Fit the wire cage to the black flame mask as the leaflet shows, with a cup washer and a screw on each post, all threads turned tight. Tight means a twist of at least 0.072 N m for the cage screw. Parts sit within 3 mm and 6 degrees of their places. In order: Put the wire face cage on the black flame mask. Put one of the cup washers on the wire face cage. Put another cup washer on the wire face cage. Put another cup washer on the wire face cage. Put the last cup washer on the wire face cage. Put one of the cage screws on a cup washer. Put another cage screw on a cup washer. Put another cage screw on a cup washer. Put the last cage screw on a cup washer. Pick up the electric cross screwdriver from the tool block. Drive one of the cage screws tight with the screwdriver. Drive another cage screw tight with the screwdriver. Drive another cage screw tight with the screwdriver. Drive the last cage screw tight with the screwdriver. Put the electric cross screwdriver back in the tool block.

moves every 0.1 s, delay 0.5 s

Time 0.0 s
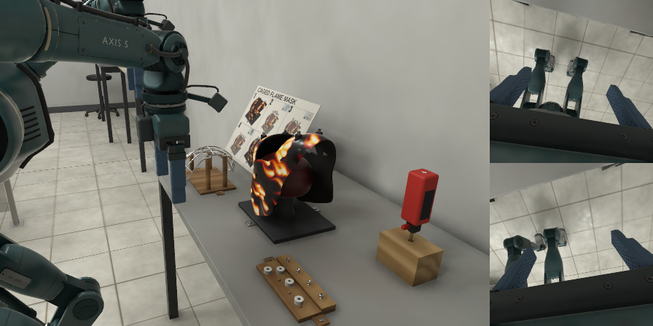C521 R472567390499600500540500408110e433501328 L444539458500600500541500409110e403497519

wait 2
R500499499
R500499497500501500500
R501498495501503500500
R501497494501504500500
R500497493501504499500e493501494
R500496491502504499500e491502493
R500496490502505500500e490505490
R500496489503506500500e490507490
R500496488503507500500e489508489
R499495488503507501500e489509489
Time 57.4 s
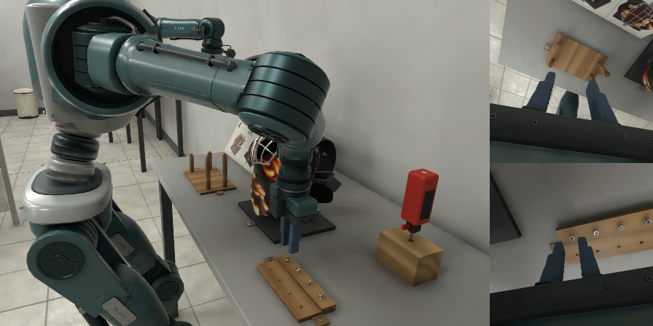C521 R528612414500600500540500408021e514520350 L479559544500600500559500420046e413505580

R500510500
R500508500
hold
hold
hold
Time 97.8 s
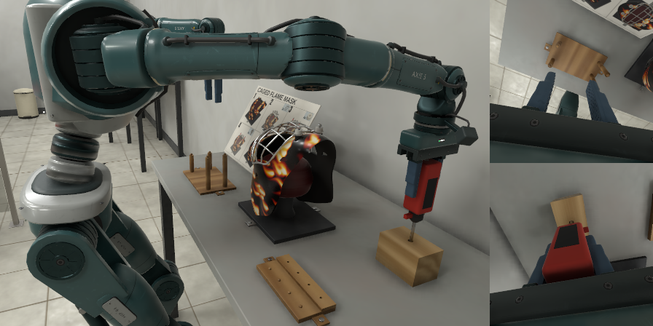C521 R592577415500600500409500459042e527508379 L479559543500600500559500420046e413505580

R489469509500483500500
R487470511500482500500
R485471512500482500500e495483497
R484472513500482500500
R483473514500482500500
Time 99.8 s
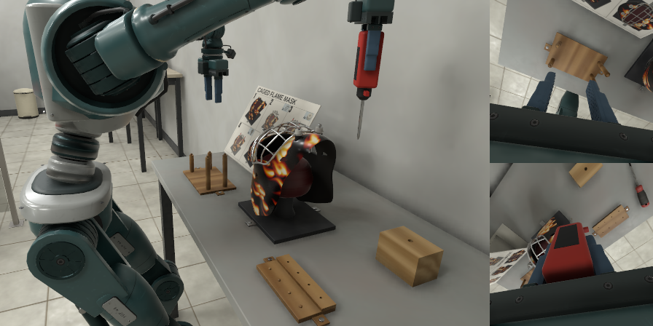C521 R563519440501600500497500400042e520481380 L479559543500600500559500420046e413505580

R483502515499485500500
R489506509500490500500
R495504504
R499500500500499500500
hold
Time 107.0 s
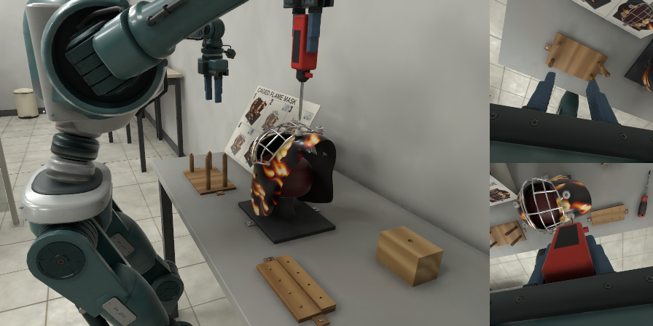C521 R534516448500600500542500409042e518479377 L479559543500600500559500420046e413505580

hold
hold
hold
R501509500
hold
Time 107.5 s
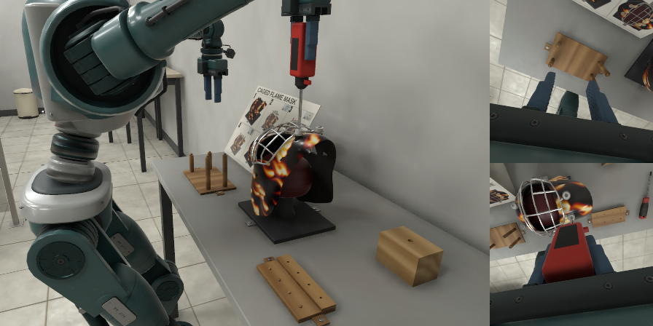C521 R534518448501600500542499409042e518480376 L479559543501600500559500420046e413505580

hold
hold
hold
hold
R501509500
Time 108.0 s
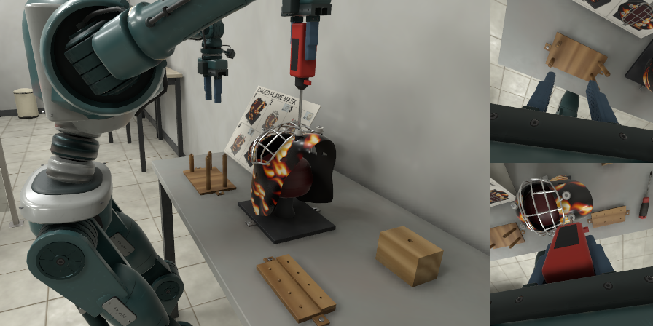C521 R534518448501600500542499409042e518480376 L479559543500600500559500420046e413505580

hold
hold
hold
hold
hold
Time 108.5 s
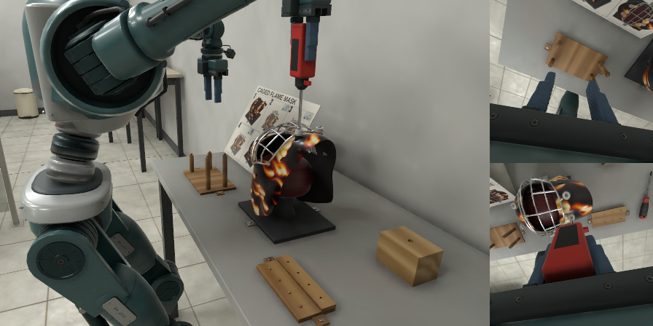C521 R534518448501600500542499409042e518480376 L479559543500600500559500420046e413505580

R501509500
hold
hold
hold
hold
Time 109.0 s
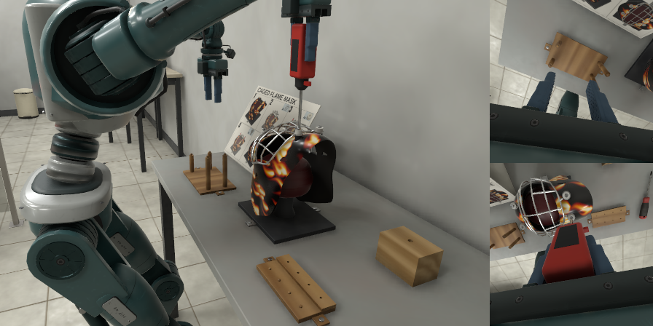C521 R534519448501600500542499409042e518480376 L479559543500600500559500420046e413505580

hold
R501509500
hold
hold
hold
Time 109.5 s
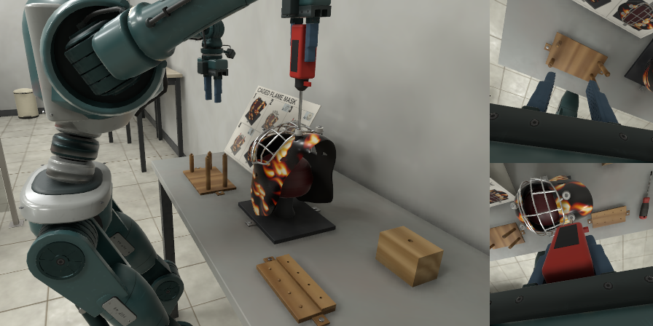C521 R534519448501600500542499409042e518480376 L479559543500600500559500420046e413505580

hold
R501508500
R501509500
hold
R501508500
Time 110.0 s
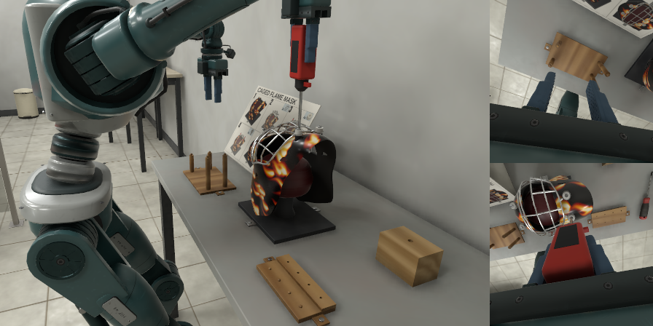C521 R534519448501600500542499409042e519480376 L479559543500600500559500420046e413505580

hold
hold
hold
hold
hold
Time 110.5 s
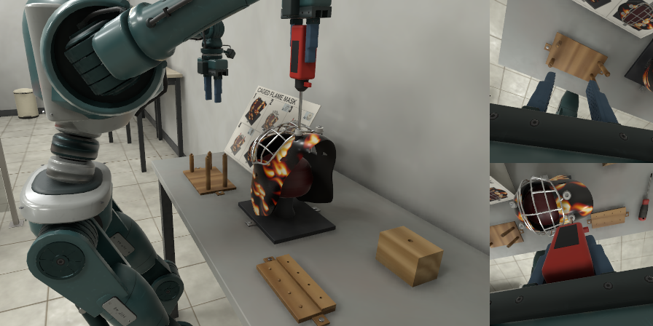C521 R534519448501600500544499410042e519480376 L479559544500600500559500420046e413505580

hold
R501496500
R500485503
R492479517
R482474533
R473474548
R475494547e497489537
R481507544e496493537
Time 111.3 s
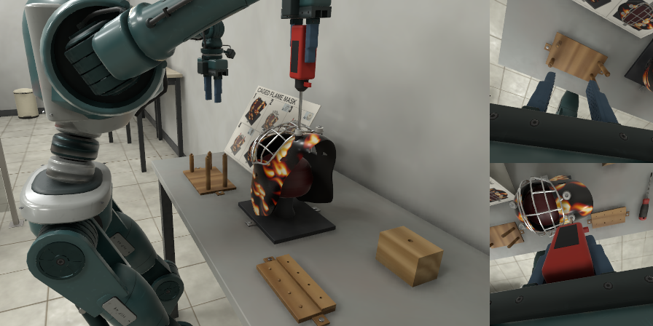C521 R534519448501600499543499410042e519480377 L479559544500600500559500420046e413506580

R480511542e497498538
R479515539e498503534
R483519533e498504528
R490521521e500506518
R495520511e502507508
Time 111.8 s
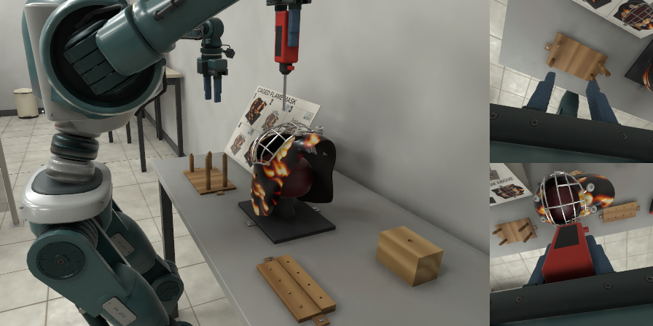C521 R525513467501600500542499409042e517474396 L479559544500600500560500420046e413505580

R498512504
hold
hold
hold
R500500499
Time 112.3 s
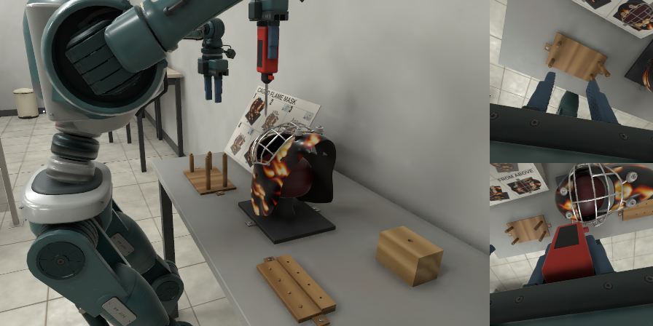C521 R517521483500600500542499409042e517476408 L479559544500600500559500420046e413505580

R500506499
R500511499
R500513499
R500511500501500500500
R500509500
R500510500
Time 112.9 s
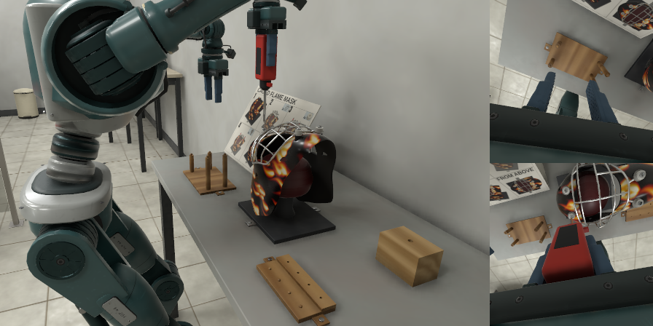C521 R516526484501600500542500409042e518478409 L479559544500600500559500420046e413505580

R501509501
R501509501
hold
hold
hold
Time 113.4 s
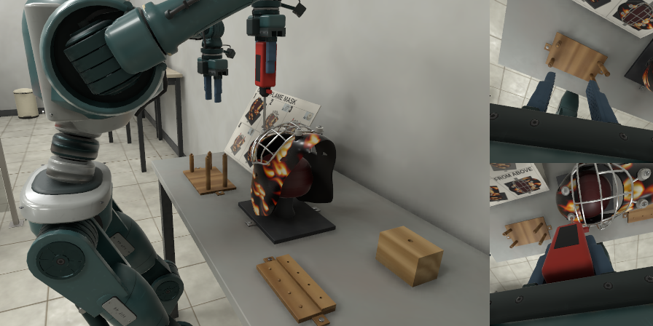C521 R516529483501600501542500409042e519479408 L479559543501600500559500420046e413505580

hold
hold
hold
hold
hold
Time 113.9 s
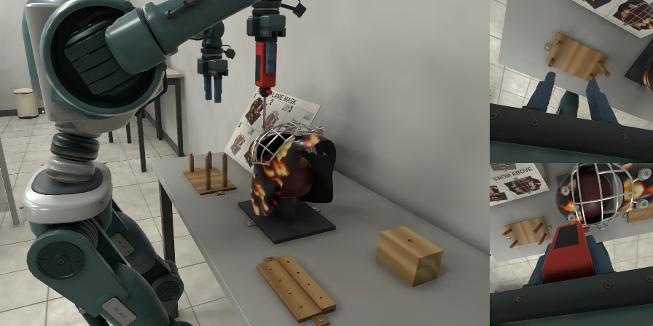C521 R516529483501600500542500409042e519479408 L479559543500600500559500420046e413505580

hold
R500509500
hold
hold
R501508501
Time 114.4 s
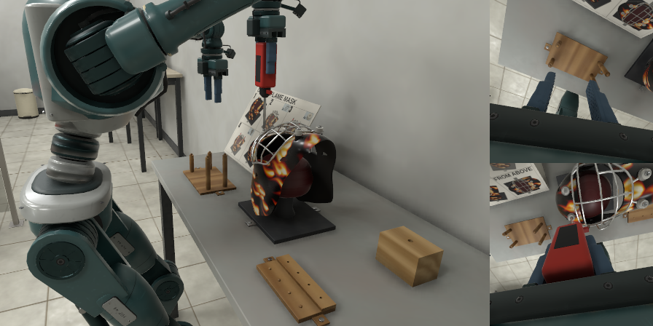C521 R516529483501600500542500409042e519479408 L479559543500600500559500420046e413505580

R501508501
hold
hold
R500509500
hold
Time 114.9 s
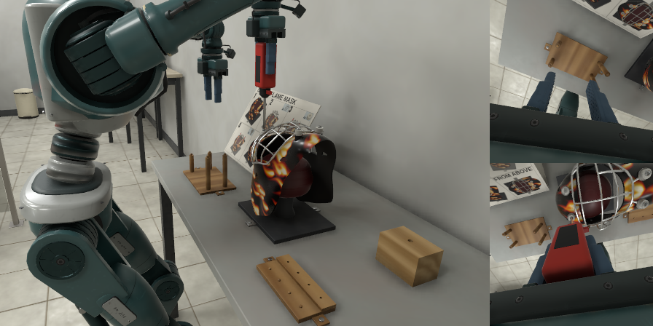C521 R516530483501600501542500409042e519479408 L479559543500600500559500420046e413505580

hold
R501508501
hold
R501509501
hold
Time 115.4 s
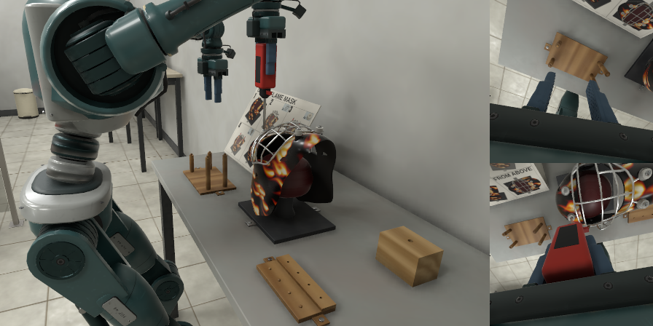C521 R516530483501600501542500409042e519480408 L479559543500600500559500420046e413505580

R500508500500500501500
hold
R500509500
hold
hold
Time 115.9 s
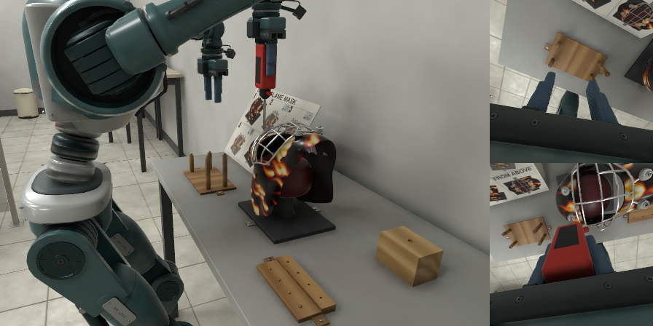C521 R516530483501600500542500409042e519480408 L479559543500600500559500420046e413505580

hold
R500508500
hold
hold
hold
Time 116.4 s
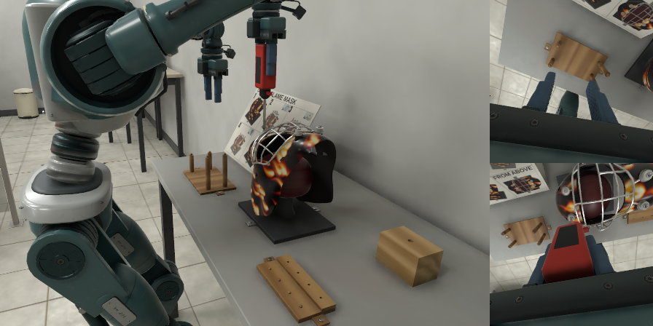C521 R516530483501600500544500410042e519480408 L479559543500600500559500420046e413505580

R500509500
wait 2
R500497501
R501485501
R502473501
R504462502
R508470504
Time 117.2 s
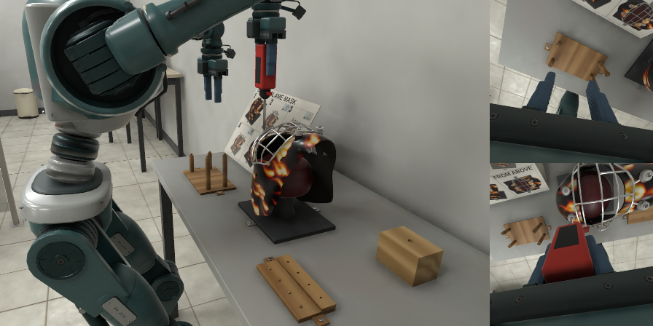C521 R516530483501600501543500410042e519480408 L479559543500600500559500420046e413505580

R517483508
R523493510
R523501510
R520508509e499505512
R517513507
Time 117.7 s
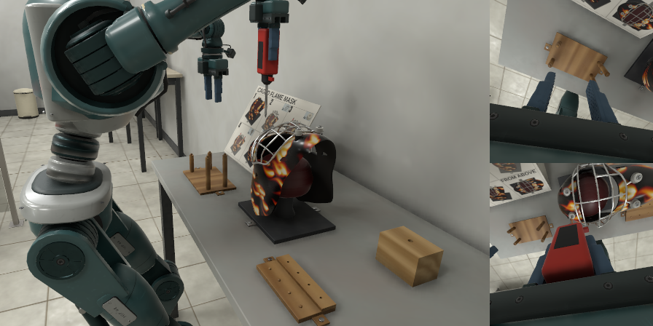C521 R519519484500600501542501409042e517477410 L479559543501600500559500420046e413505580

R511515505
R506515503
R503509501
hold
hold
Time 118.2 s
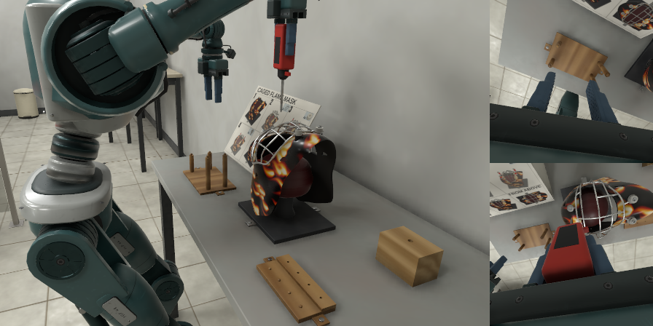C521 R529519489500600500542500409042e516478416 L479559544500600500559500420046e413505580

hold
R500503500
R500509501
R500513501
R500512501
R500510500500500499500
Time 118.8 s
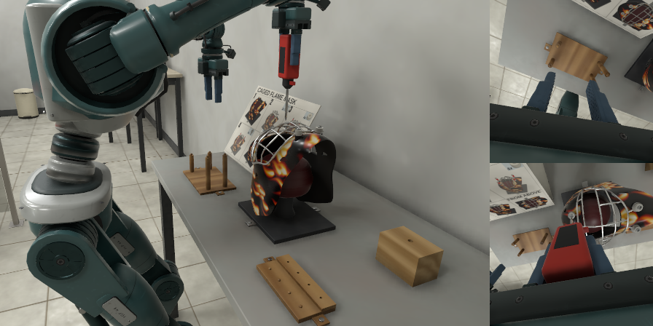C521 R532525490500600501542501409042e517481417 L479559544500600500559500420046e413505580

R499509501
hold
R501510501
hold
R501509501
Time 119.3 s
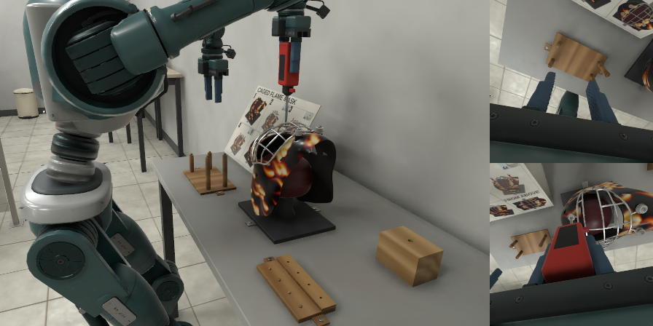C521 R532529490501600500542500409042e518483417 L479559543500600500559500420046e413505580

hold
hold
hold
hold
hold
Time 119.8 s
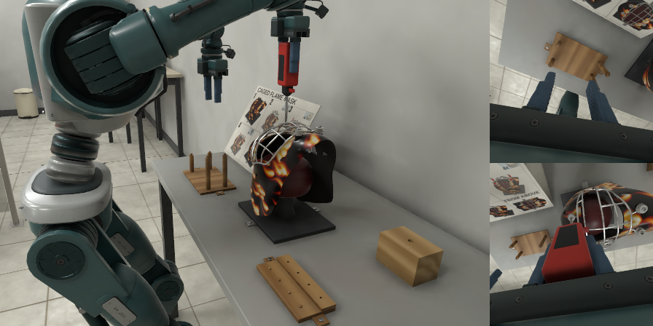C521 R531529490501600500542500409042e518484417 L479559543500600500559500420046e413505580

R500509501
hold
hold
R501509501
hold
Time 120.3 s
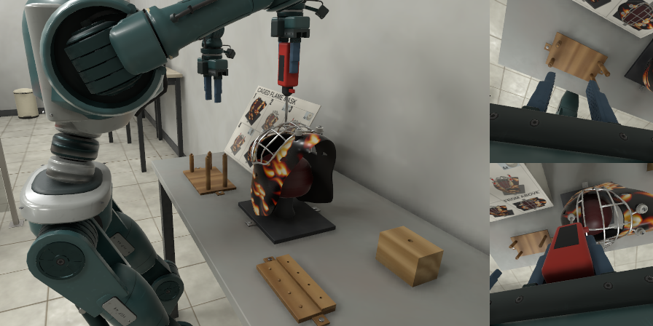C521 R531530490501600500542500409042e518484417 L479559543500600500559500420046e413505580

hold
hold
R501509501
hold
hold
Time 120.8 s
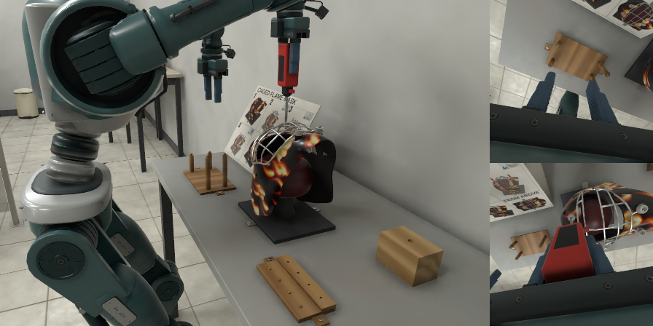C521 R531530490501600500542500409042e518484417 L479559543500600500559500420046e413505580

R501509501
hold
hold
R500509501
hold
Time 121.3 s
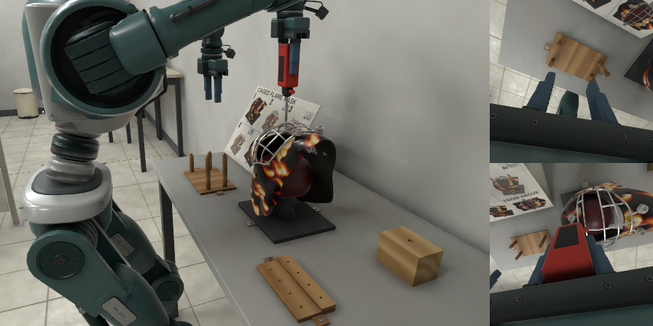C521 R531530490501600500542500409042e519484417 L479559543500600500559500420046e413505580

hold
R501509501
hold
hold
hold
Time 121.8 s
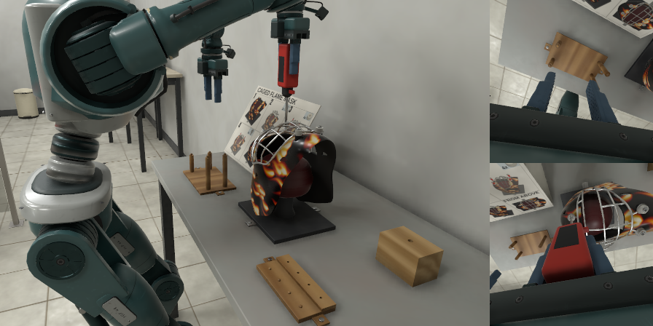C521 R531530490501600500543500410042e519484417 L479559543500600500559500420046e413505580

hold
hold
hold
hold
hold
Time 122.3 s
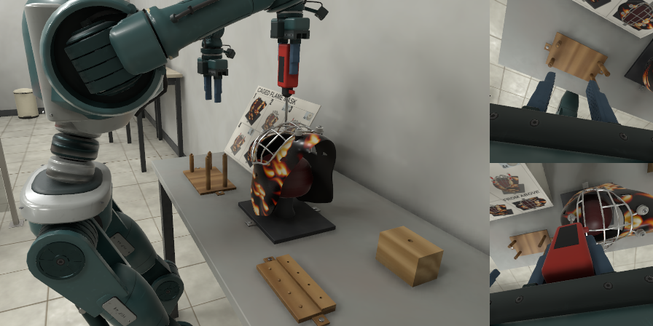C521 R531530490501600500543500410042e519484417 L479559543500600500559500420046e413505580

hold
hold
hold
hold
R501497501
R502484500500503501500
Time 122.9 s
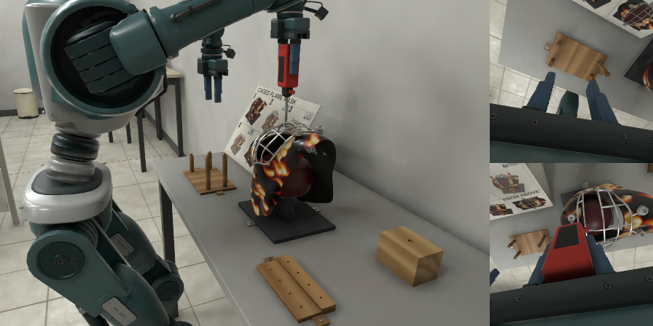C521 R531530490501600500544500410042e519484417 L479559543500600500559500420046e413505580

R506467493500509500500
R511452484501517499500
R497497498500500499500
R487532508499489501500
hold
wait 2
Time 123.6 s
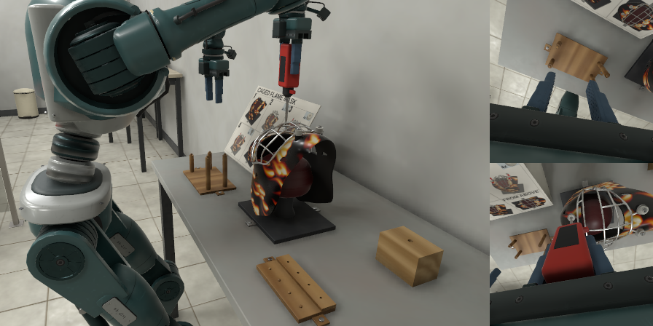C521 R534527490499600500537501407041e518481415 L480560544500600500560500420046e413505580

R500496501
R501488501e495492501
R501476498500501500500e493487502
R505466490500508500500e493485497
R513465481500514500500e496485490
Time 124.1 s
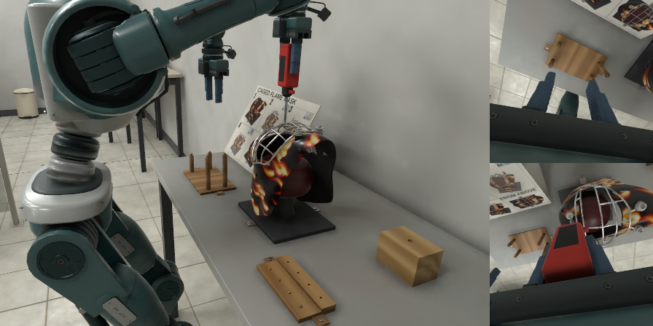C521 R531530490498600499541500409042e519485417 L479559543500600500559500420046e413505580

R522475471500518500500e500489481
R528486465500518500500e504494475
R531495462500518500500e506499472
R531500462500518500500
R530505462500518500500
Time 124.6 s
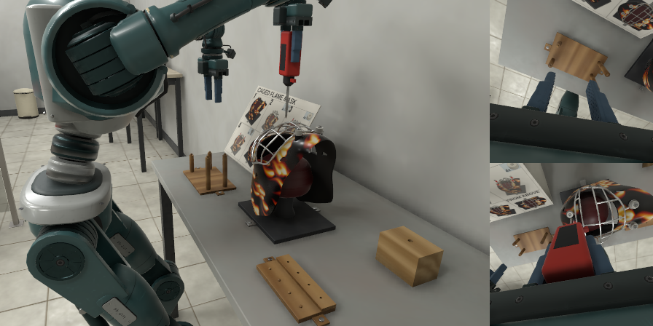C521 R533519487499600500534500406042e517479415 L479559544500600500559500420046e413506580

R530507462500518499500
R530510463500518499500
R530512464500518500500e503506477
R530514464500518500500e502506479
R529516464500518500500e502508480
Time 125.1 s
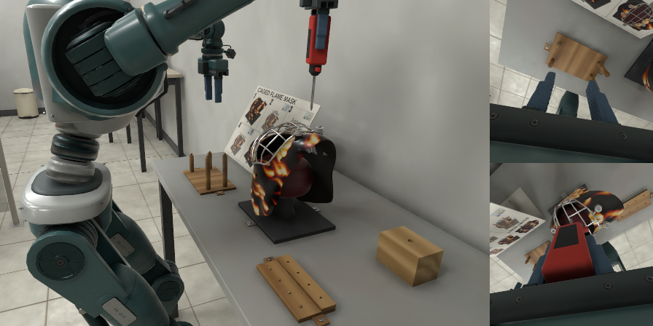C521 R549514468499600501501501400042e520479401 L479559543500600500559500420046e413506580

R528518465500518500500
R528519466500518499500
R527522467500518499500
R526524468500518500500
R525527469500518500500
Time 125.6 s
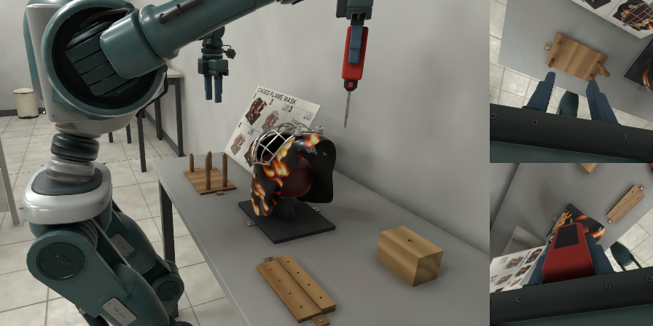C521 R565521448500600501468501405042e522483388 L479559544500600500559500420046e413506580

R524529470500518499500
R523532473500518499500e503513494
R521535475500517499500
R517538480500517499500
R513540484501517500500
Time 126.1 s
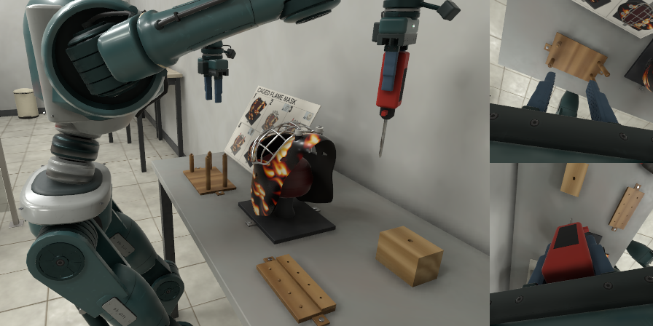C521 R580534431500600501438501422042e524491381 L479559543500600500559500420046e413506580

R509537490501515500500
R505530495500512500500
R502516499500507499500
R500504500
hold
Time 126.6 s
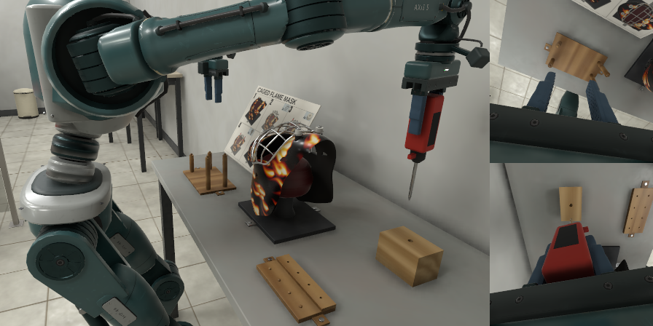C521 R590553417501600501416501446042e526501378 L479559543500600500559500420046e413506580

hold
hold
hold
hold
R500498501
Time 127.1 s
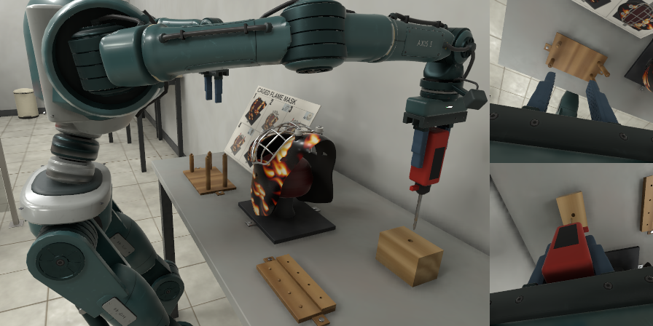C521 R592564415502600501409502459042e526505378 L479559543500600500559500420046e413506580

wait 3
R498506499499500501500
R497513498498500502500
R498515498e501502503
R499512499e501502501
R499510499
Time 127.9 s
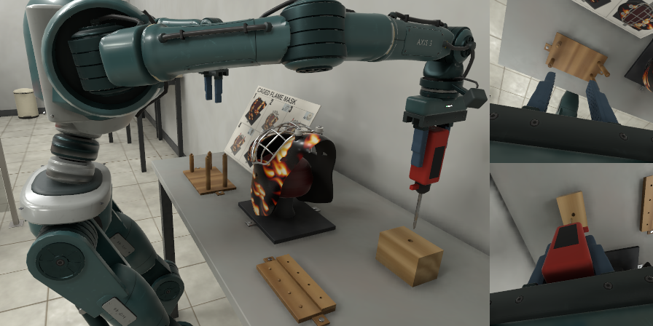C521 R592564416502600501409502459042e526505378 L479559543500600500559500420046e413506580

R499512499
R500515500
R499518500
R499519500
R499519500
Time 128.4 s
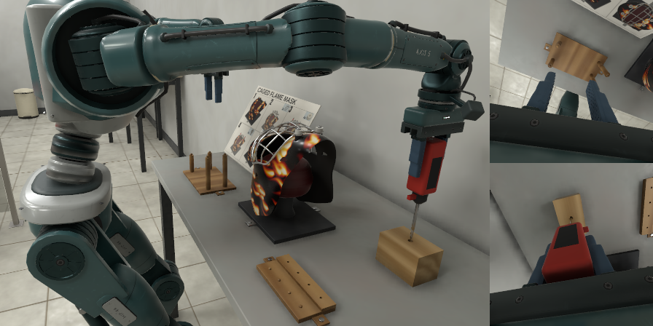C521 R592570415500600500409500459042e527507378 L479559544500600500559500420046e413506580

R500517500
R500514500
R499510500
R499507500
hold
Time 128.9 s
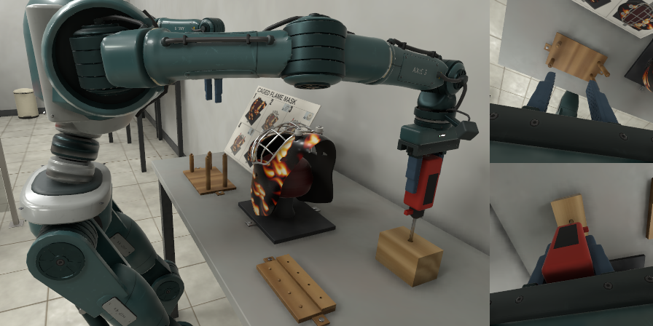C521 R592580415500600500409500459042e527512379 L479559543500600500559500420046e413506580

hold
R500500500499500500522
hold
hold
hold
